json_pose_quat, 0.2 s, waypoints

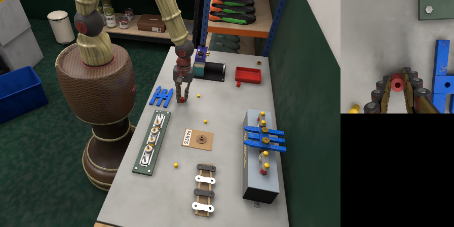R 482 -85 828, 0 0 -100, -100 6 0, 19. Base. Camera 562 -970 1623, -11 69 -72, 99 16 0
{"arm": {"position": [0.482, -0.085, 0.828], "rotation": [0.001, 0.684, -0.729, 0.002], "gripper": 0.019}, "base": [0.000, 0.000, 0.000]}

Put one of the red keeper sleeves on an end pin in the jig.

{"arm": {"position": [0.481, -0.086, 0.845], "gripper": 0.000}}
